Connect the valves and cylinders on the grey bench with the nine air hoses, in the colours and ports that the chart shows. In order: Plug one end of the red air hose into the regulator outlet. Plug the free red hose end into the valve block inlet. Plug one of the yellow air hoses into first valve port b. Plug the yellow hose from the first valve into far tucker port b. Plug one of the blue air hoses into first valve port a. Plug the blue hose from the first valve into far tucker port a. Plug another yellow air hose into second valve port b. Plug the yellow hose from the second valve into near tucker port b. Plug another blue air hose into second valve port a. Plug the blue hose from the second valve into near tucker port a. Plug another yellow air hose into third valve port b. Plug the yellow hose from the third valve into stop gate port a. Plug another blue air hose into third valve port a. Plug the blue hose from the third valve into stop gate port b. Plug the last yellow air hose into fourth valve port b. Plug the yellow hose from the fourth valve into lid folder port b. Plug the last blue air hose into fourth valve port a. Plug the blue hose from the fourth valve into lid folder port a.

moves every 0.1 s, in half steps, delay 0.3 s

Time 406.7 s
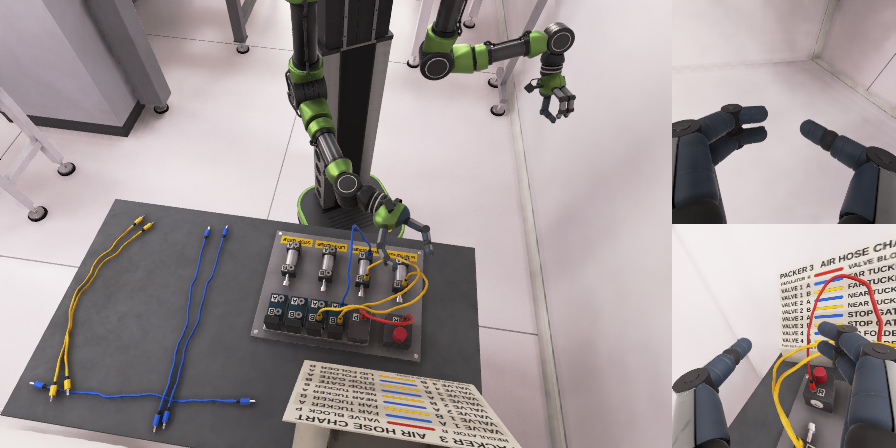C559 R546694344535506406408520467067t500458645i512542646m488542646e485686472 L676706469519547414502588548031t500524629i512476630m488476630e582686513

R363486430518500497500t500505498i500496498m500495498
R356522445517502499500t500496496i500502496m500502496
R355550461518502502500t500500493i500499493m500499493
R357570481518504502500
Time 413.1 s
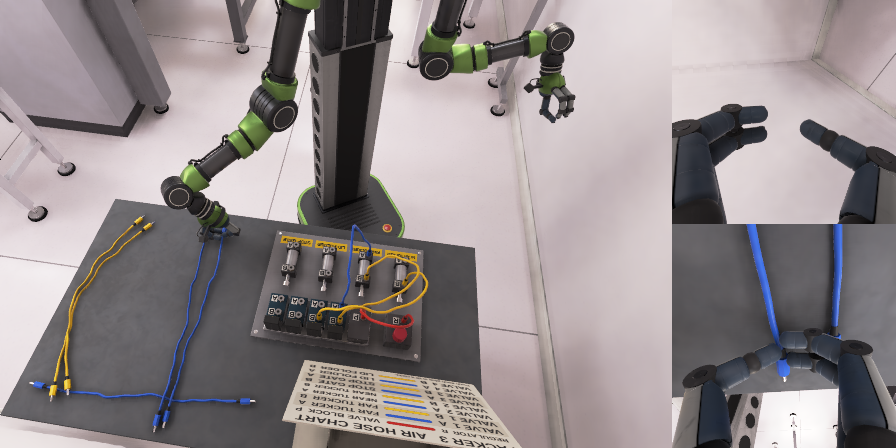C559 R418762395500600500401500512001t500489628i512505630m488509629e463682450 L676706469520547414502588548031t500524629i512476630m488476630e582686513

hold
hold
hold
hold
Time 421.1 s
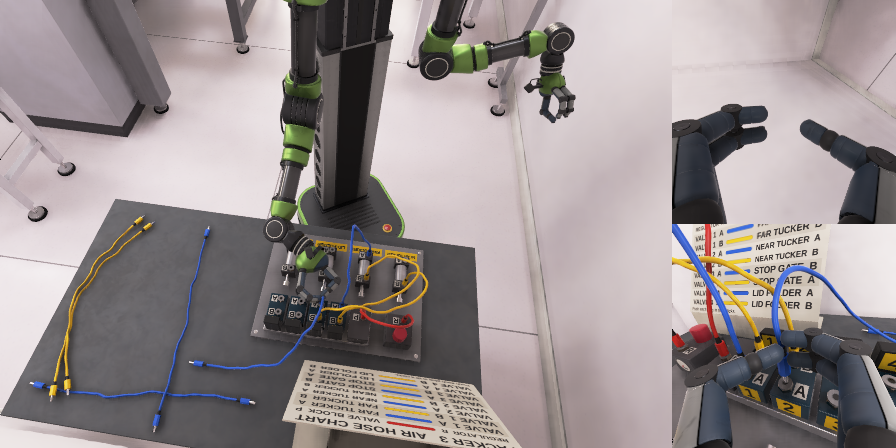C559 R497739334524510403403500476000t500491626i512505633m488510630e482685453 L676706469519547414502588548031t500524629i512476630m488476630e582686513

R499508502
R498506506
R497508510
R496508511
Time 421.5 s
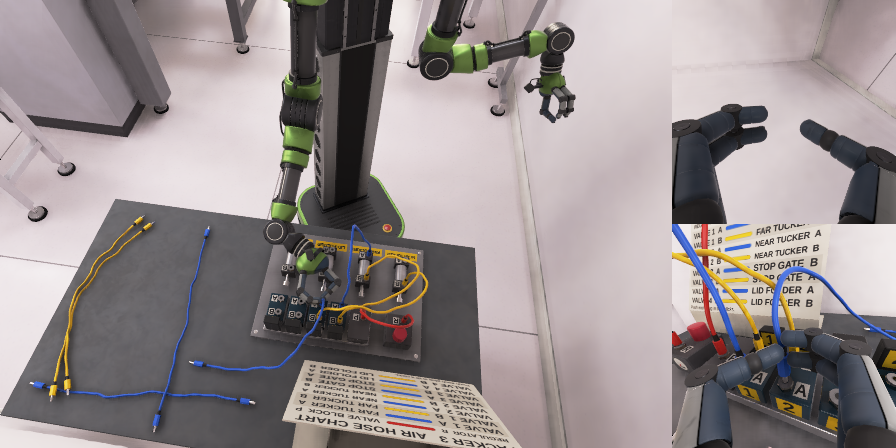C559 R497740333524510403403500476000t500491626i512506633m488509630e482684451 L676706470519547414502588548031t500524629i512476630m488476630e582686513

R496510511
R497510510
R498512508
R498512506
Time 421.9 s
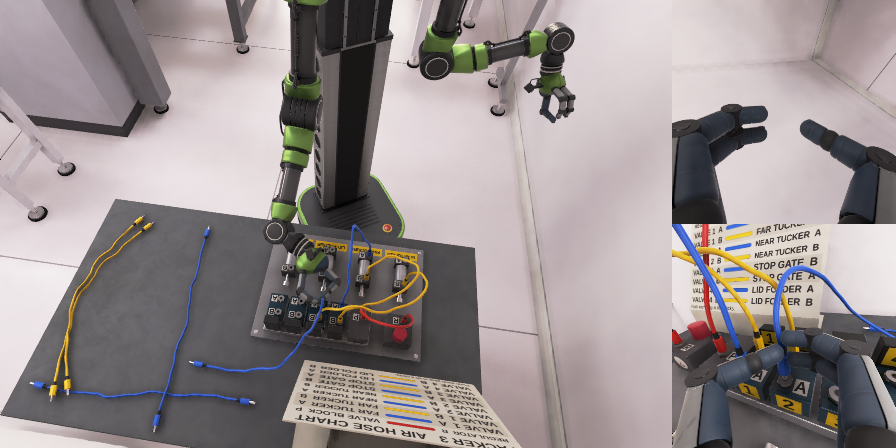C559 R497741334524510403403500476000t500491626i512506633m488510630e481684451 L676706470519547414502588548031t500524629i512476630m488476630e582686513

R498516506
R498520506
R498522508
R498522508
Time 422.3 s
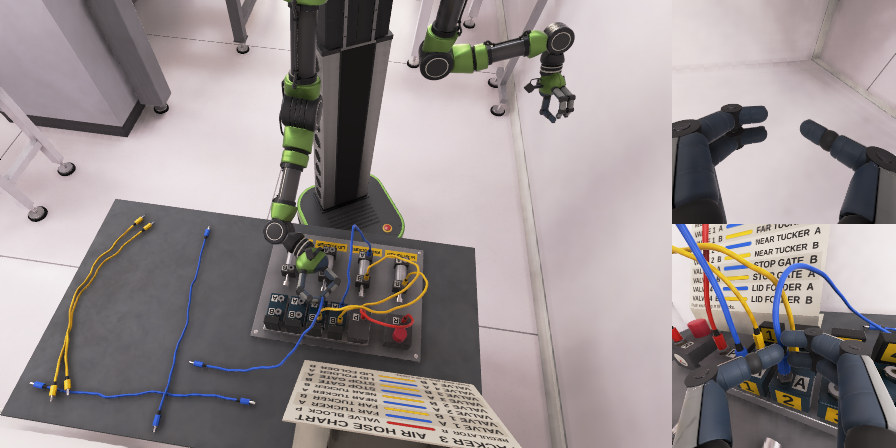C559 R497742334524509403403500475000t500491626i512506633m488510631e481684451 L676706470519547414502588548031t500524629i512476630m488476630e582686513

R496518505
R497514503
R498514499
R499514496503500499500
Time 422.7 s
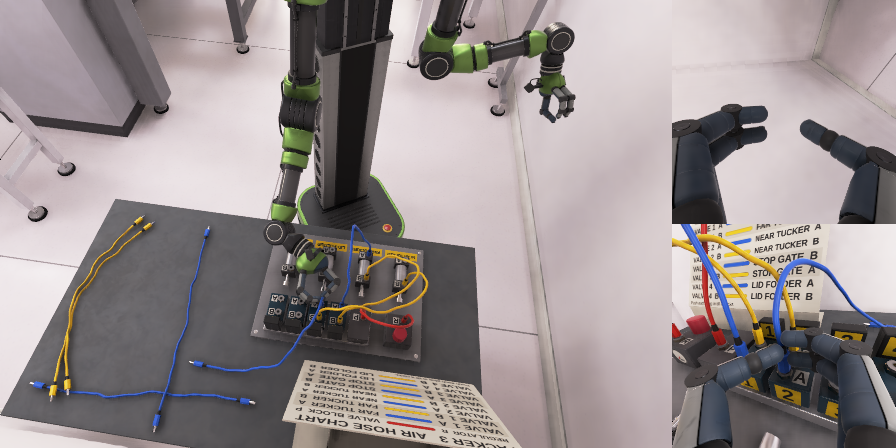C559 R497743335525509403403500475000t500491626i512506633m488510631e481684449 L676706470519547414502588548031t500524629i512476630m488476630e582686513

hold
R499514496
R499512497
R500510500
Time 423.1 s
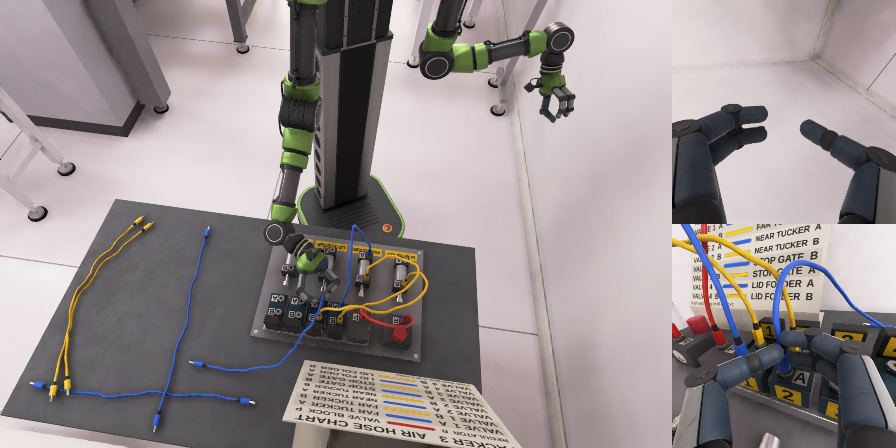C559 R497743335525509403403500475000t500491626i512506633m488510631e481684448 L676706470519547414502588548031t500524629i512476630m488476630e582686513

R499510502
hold
hold
hold
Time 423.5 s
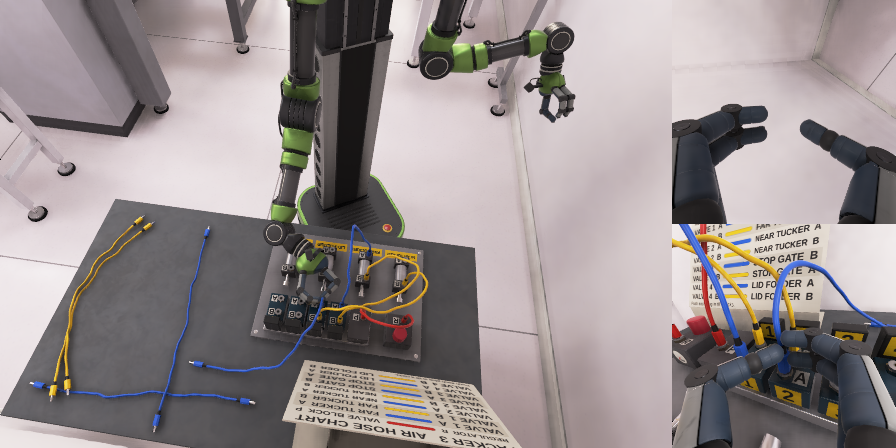C559 R497743335525509404403500475000t500491626i512506633m488510631e481684449 L676706470519547414502588548031t500524629i512476630m488476630e582686513

R499500502
R499492502
R499490502500500500500t500506496i500493492m500494495
Rt500495501i500506497m500504499
Rt500487503i500514498m500511500
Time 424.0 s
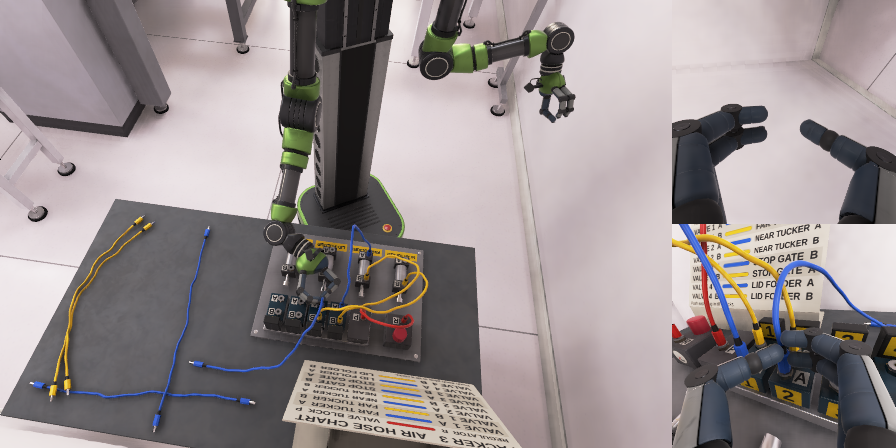C559 R497743335525510404403500475000t500491626i512506633m488510631e481684450 L676706470519547414502588548031t500524629i512476630m488476630e582686513

Rt500484504i500516498m500513500
Rt500487503m500510501
Rt500495501i500507500
Ri500502500m500501500
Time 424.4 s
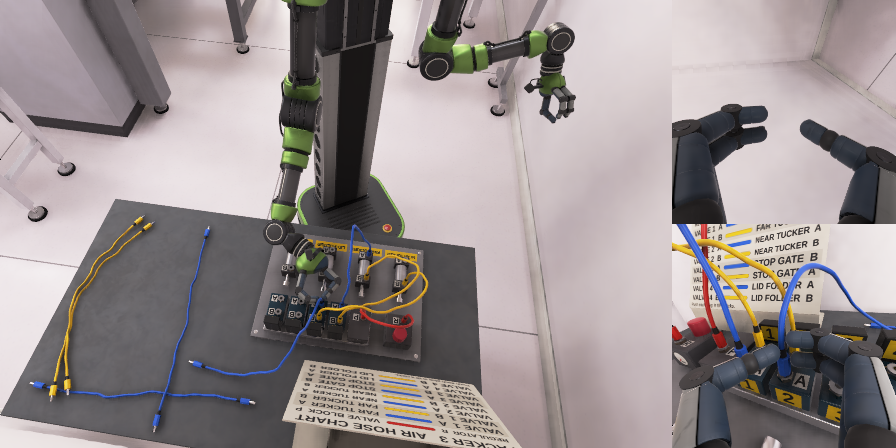C559 R497742335525509404403500475018t500481629i512516630m488518630e481684451 L676706469520547414502588548031t500524629i512476630m488476630e582686513

R497498501
R497480510
R493462521t500496500i500504500m500505500
R491452537t500491500i500509500m500509500
